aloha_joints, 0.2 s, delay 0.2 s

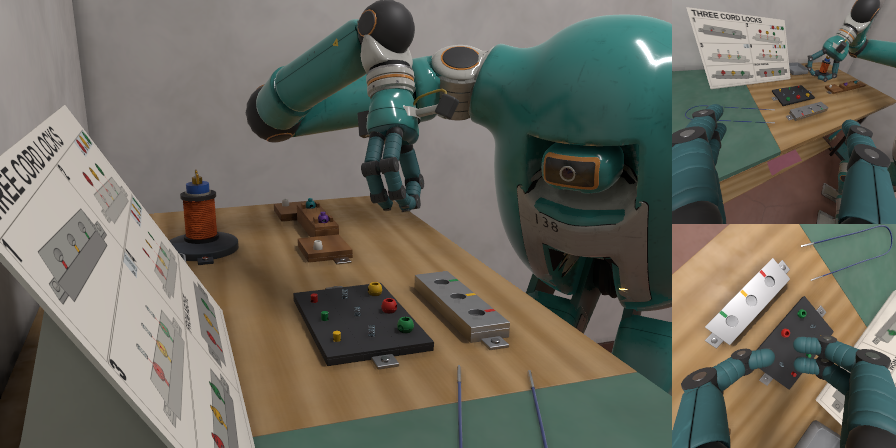R joints 91 62 -34 126 82 -94 67, 477 -103 125, 30 31 -90, 92 15 36, 18, tips 0 -18 129, 12 17 130, -12 17 130. L joints 42 52 38 117 -69 90 -112, 452 270 217, 36 -87 -33, -91 -41 8, 126, tips 0 75 145, 12 -74 147, -12 -74 147. Torso joints 354. Base. Camera 1120 312 338, -75 -60 -29, -62 78 -2
[0.736, 0.908, 0.668, 2.043, -1.204, 1.563, -1.952, 1.00, 0.000, 0.075, 0.145, 0.012, -0.074, 0.147, -0.012, -0.074, 0.147, 1.580, 1.091, -0.589, 2.205, 1.437, -1.641, 1.170, 0.14, 0.000, -0.018, 0.129, 0.012, 0.017, 0.130, -0.012, 0.017, 0.130, 0.354, 0.000, 0.000, 0.000]

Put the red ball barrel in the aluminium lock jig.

[0.734, 0.906, 0.668, 2.043, -1.204, 1.563, -1.953, 1.00, 0.000, 0.075, 0.145, 0.012, -0.074, 0.147, -0.012, -0.074, 0.147, 1.732, 1.084, -0.761, 2.197, 1.374, -1.684, 1.152, 0.14, 0.000, -0.018, 0.129, 0.012, 0.017, 0.130, -0.012, 0.017, 0.130, 0.354, 0.000, 0.000, 0.000]
